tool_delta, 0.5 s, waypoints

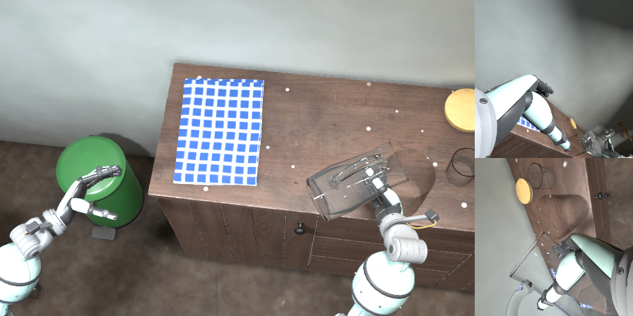R 234 1418 545, -45 -9 89, 28 93 23, 96, tips 14 -13 122, 20 107 124, 3 102 126, -13 105 122. L -360 1401 502, 100 5 4, 4 -4 -100, 96, tips 15 12 123, 21 -106 124, 4 -106 125, -13 -107 122. Camera 2473, -5 92 38, 100 5 0

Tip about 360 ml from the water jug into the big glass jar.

R505496500501503515492t512531505i497478505m501484500r501491502 L501501499500500500500
